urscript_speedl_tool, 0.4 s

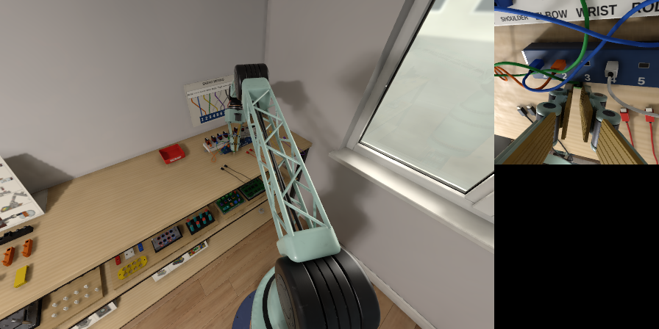R -83 712 939, -4 86 -52, 91 25 34, 11. Base. Camera 752, 0 68 73, 100 0 0

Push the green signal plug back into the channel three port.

speedl(in_tool([-0.006, -0.003, -0.011, -0.02, 0.06, -0.03]), a=5)
rq_move(255)
set_base([0.000, 0.000, 0.000])
